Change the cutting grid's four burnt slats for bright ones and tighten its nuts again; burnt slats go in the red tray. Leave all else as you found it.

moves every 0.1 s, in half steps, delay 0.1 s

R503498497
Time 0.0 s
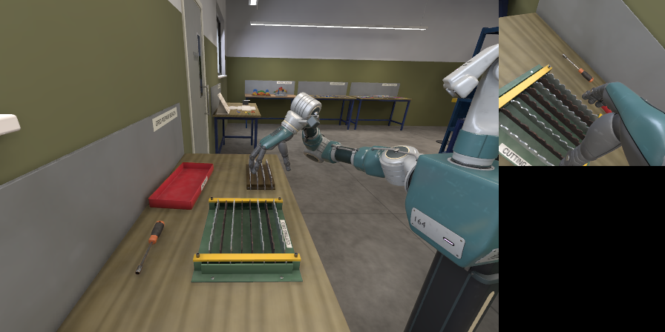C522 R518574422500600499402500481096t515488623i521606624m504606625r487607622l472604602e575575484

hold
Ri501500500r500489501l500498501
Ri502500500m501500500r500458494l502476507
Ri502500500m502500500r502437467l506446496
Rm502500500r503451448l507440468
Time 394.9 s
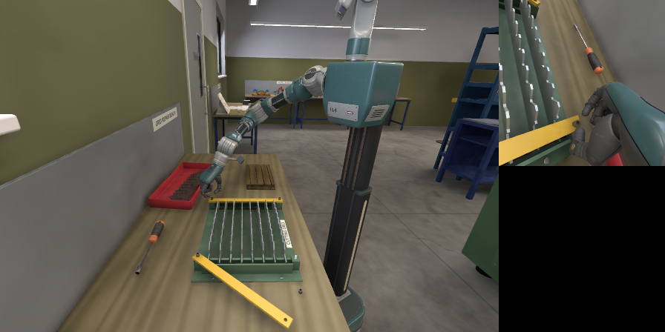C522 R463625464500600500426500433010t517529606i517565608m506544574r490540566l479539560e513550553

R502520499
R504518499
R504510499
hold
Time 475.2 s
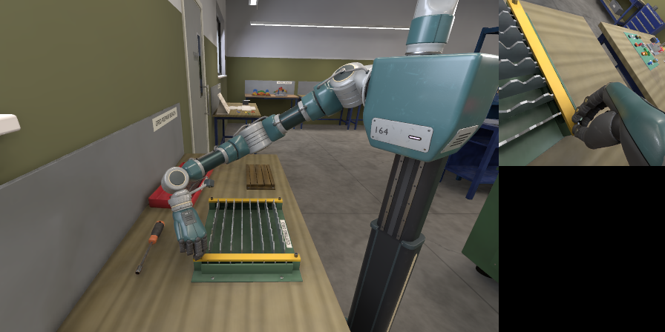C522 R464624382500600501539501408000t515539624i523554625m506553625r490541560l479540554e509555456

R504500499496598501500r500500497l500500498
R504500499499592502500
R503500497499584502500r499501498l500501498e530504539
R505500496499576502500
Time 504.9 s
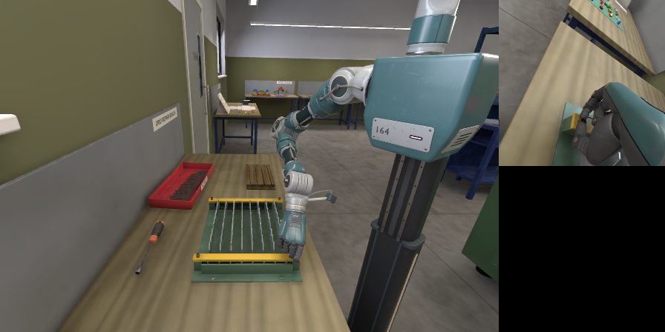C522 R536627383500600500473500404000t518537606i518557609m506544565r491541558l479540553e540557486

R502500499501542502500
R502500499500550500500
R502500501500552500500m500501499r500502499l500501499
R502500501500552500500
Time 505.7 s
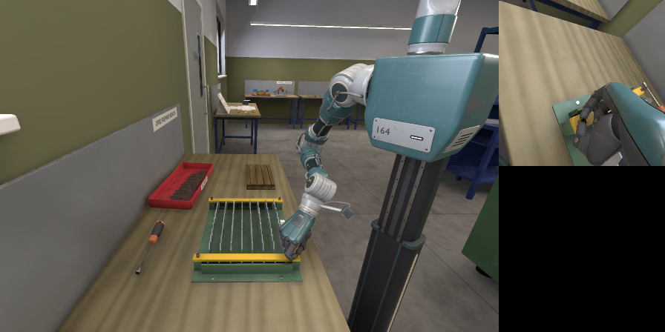C522 R536627384500600499417500444000t517537606i519558609m506545563r490543556l478542551e567572481

hold
hold
R502500499500500500500
hold
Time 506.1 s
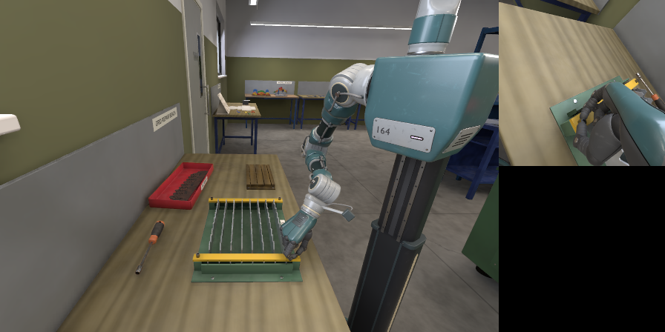C522 R536627384500600499415499447000t517537606i519558609m506545563r490543556l478542551e570573480

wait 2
Rt504522484i506475480
R502498499502500499500t501510494i502488493
Rt500499500i500501500
R502498501502498499500
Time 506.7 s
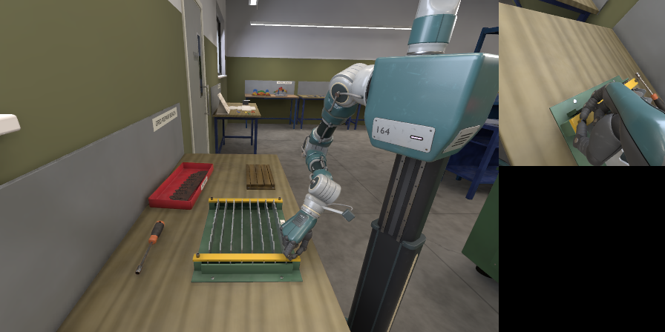C522 R536627384500600499415499447000t516537606i518557609m506545563r490543556l478542551e570574480

Rt500498500i500502500
R502496499t500498500i500502500
R500478500500500500500t500495500i499504499m500500501
R500460500t500494500i499506498m500499505r500498503l500499501
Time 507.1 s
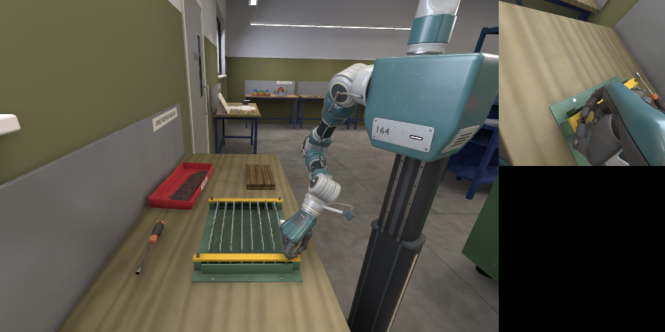C522 R536626385500600500415500447003t517535606i518561609m506545563r490543556l478542551e569573480

R501454502t501496500m500500506r500498506l501498505
R501460502i500502500m500500506r500499504l500498504
R500478500m500500506r500500502l501498504
Ri500499500m500499505r500500502l500499505
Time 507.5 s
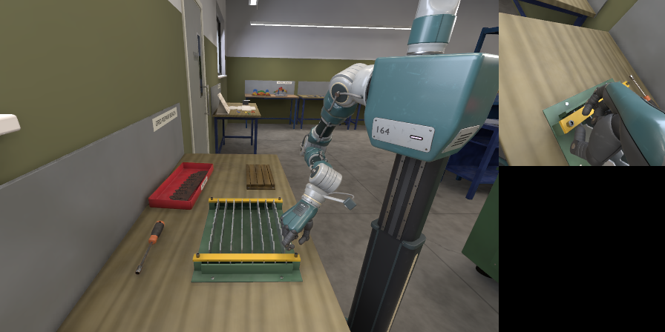C522 R536618386500600500415500447010t517530606i517566608m506544570r490541561l478540555e568572481

R501500498
Rr500500502
Rm500500501r500500502
R503510495500492500500r500500502
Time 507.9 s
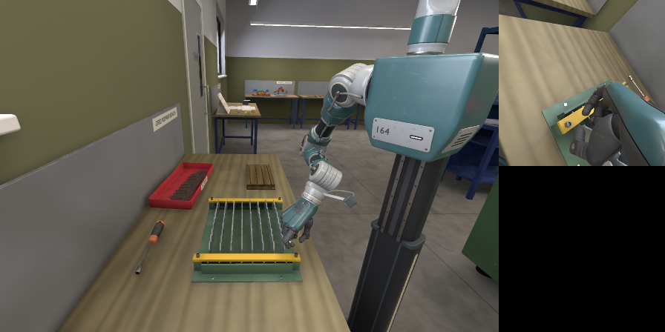C522 R536617385500600500415500447009t517530606i517565608m506543574r490541564l478539559e568573481

R502520493500486500500r500500502
R503524495500484500500
R503524495500484500500r500499501
R503524497500490500500
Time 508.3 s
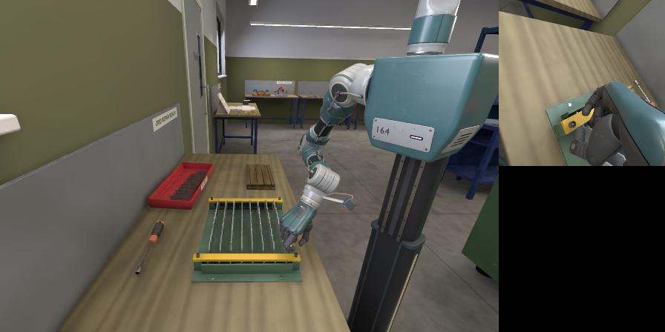C522 R536621384500600500421500439009t517530606i517565608m506543574r490541565l478539560e565571482

R501522498
R501520498
R502520499
R502512499
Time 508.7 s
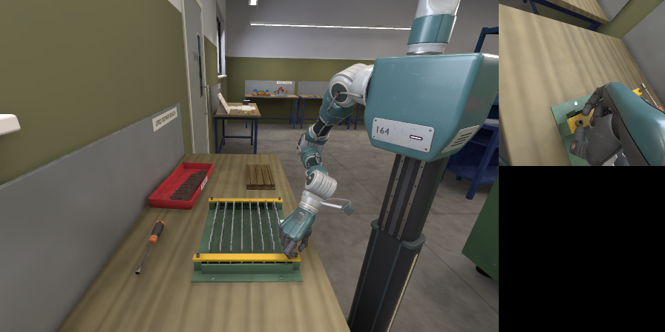C522 R536626384500600500423500436009t517530606i517565608m506543574r490540566l478539559e565571482

hold
hold
Rt500505500i501495500
hold
Ri500495500
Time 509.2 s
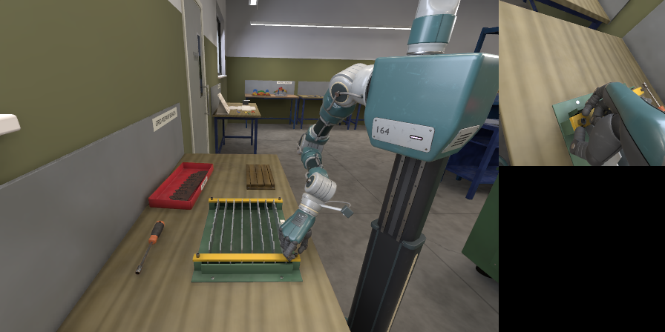C522 R536627384500600500423500436004t517533606i518562608m506543574r490540566l478539559e565571482

Ri500495500
Ri500495500
Rt500501500i500499500
Rt500502500i500501499
Rt500503500
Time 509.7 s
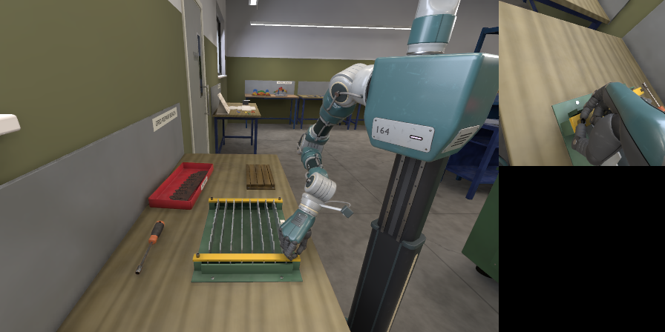C522 R536627384500600500423500436000t517536606i518559608m506543574r490540566l478539559e565571482

Rt500499500i500499499
Rt501509494i502488494m500500498r500501499l501501499
Rt503519487i505479487m500500497r500500497l501500497
Rt504525481i506474480m500500497l501500497
Rm500500497r500500497l501500497
Rt504526480i506474479m500500497r500500497l501501497
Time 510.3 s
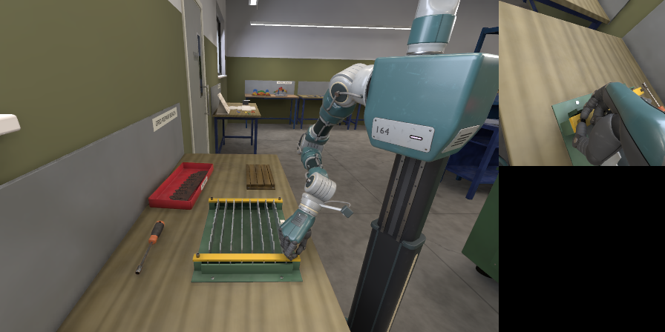C522 R536627384500600500423500436000t518537606i519558608m506543570r490540562l479539556e565571482

R504502499502502499500m500500497r500500497
R503502497502504499500m500500497r500500497l500500498
R504502499500508500500i506473478m500500497r500500497l500500498
R504502499500518500500
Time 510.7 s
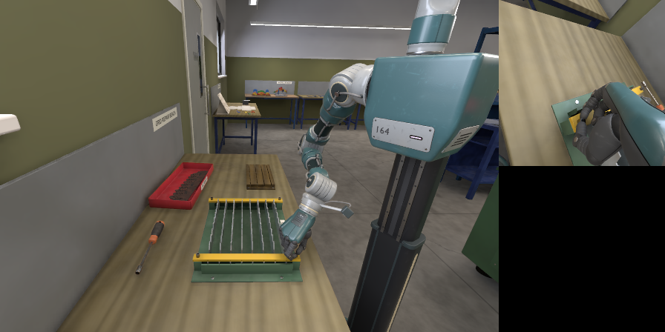C522 R536627384500600500421500439000t518538606i519558608m506543567r491540559l479540553e567572481

R504502499500530500500m500500497r499501498l500501498e538520480
R504502499500542500500
R504502499500552500500
R504502499500554500500m500501499r500502499l500501499
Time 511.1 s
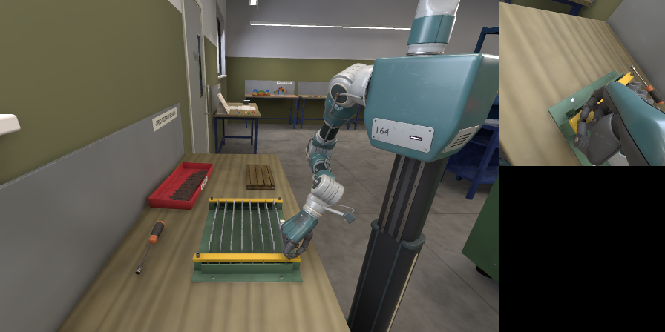C522 R536627384500600500407500464000t516538606i519558608m506543564r490541557l479541551e578578475

R504502499500552500500
R504502499500548500500e553520447
R502502499500544500500
R502502501502538499500
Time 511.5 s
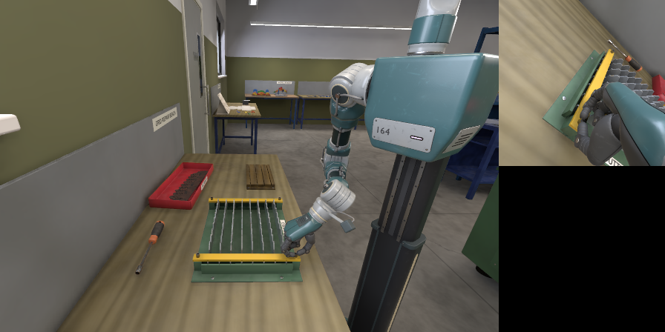C522 R536627385500600499400500498000t515538606i519559609m506544563r490542556l478542551e590582464

R502502501502528499500
hold
hold
R502502501500502500500t506520486i504478484
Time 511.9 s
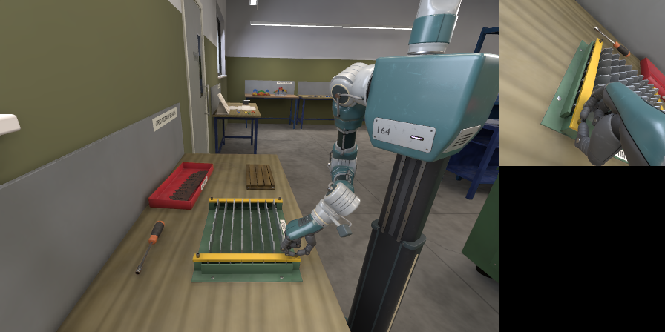C522 R536627385500600500400500510000t515538606i519559609m506544563r490542556l478542551e593584459

R502502499500504500500t502508496i501491496
Rt499500500i500501500
R502502499500500500500t500499500
Rt500498500i500503500
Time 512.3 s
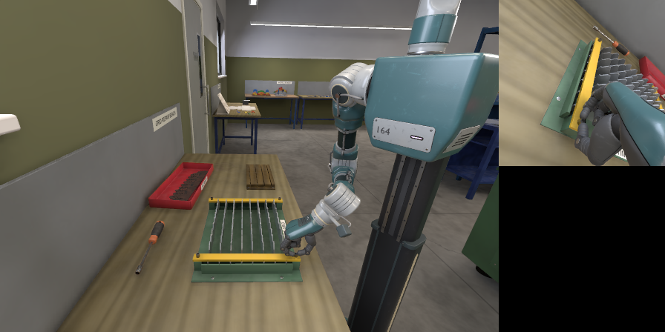C522 R536627385500600500401500511000t514537606i519560609m506544563r490542556l478542551e594584459

R502498499t500497500i500503500
R502478501500502500500t500492501i499506499m500500502r500499501l500499501
R502458501t502493500m500499506r500497503
R502454501i499502499m500500506r500499506l500499504e496502499
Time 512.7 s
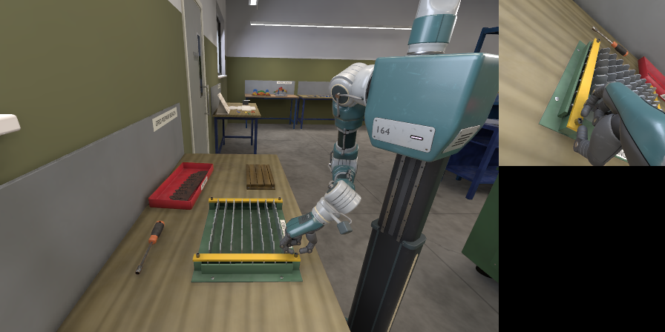C522 R537623386500600500401500511009t515530607i518565608m506544566r490541557l478541552e595583459

R501462502t502499500m500500506r500499505
R501478502m500500505l501499506
Rt501500500m500500504r500500502
R501498498r500500502l501499504
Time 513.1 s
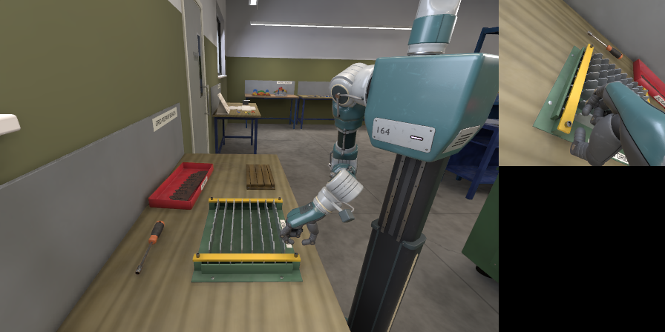C522 R537617386500600500401500512010t517529606i518565608m506544573r490540564l479539559e594584459

Rr500500502
R499498496t500497500i499503500m500500501r500500502l500500501
R488486493502494499500t499492500i499507500r500500502
R473472487502486499500
R449462477500478500500
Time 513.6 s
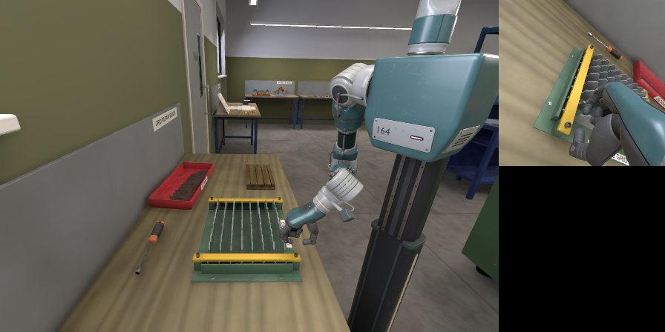C522 R535615385500600500400500508018t517524606i517570608m506544574r490540566l479539560e591585457

R428458469500468500500t500499500
R412452464500460500500e391514484
R403448460500456500500e374508483
R398446457500454500500e372498477
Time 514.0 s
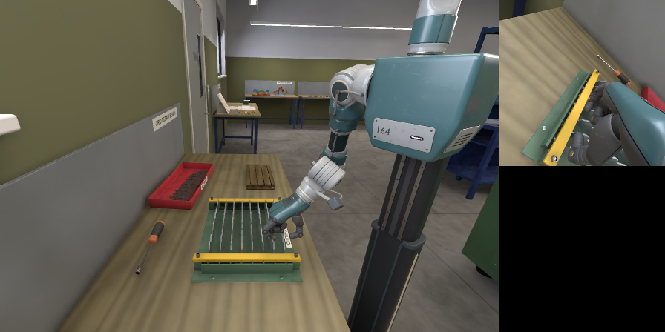C522 R519606379500600500402500483021t516522606i517572608m506544574r490540566l479539560e569588453

R402446458500454500500
R414450463500458500500
R428456467500466500500
R447466476498474501500
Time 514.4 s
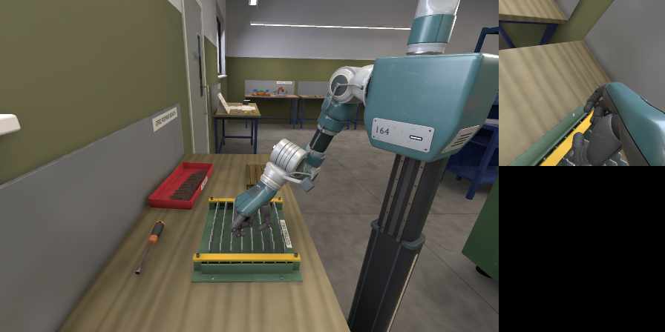C522 R498595370500600501412501452021t516522606i517572608m506544574r490540566l479539560e546585448

R466476483498482501500
R483488492498490501500
R497496497
hold
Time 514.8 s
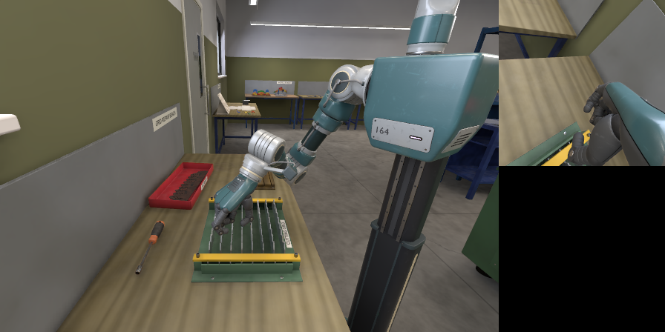C522 R491591367500600500419500442021t516522606i517572608m506544574r490540566l479539560e540583447

hold
hold
hold
R504500499
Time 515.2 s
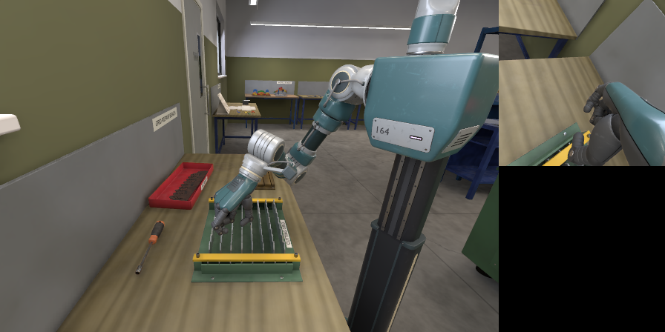C522 R491591367500600500419500442021t516522606i517572608m506544574r490540566l479539560e540583447

hold
hold
hold
hold
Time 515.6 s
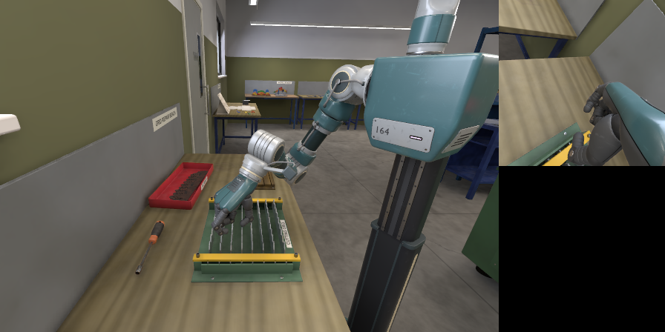C522 R491591367500600500419500442021t516522606i517572608m506544574r490540566l479539560e540583447

hold
hold
hold
hold
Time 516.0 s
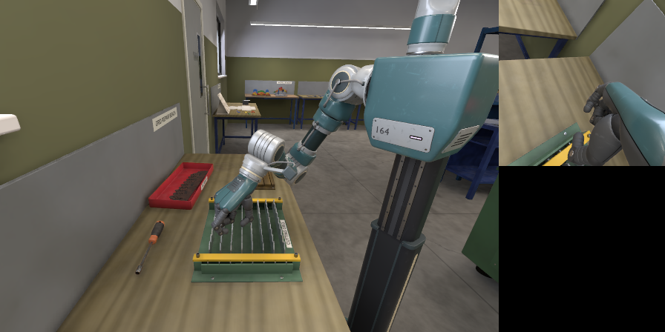C522 R491591367500600500419500442021t516522606i517572608m506544574r490540566l479539560e540583447

done
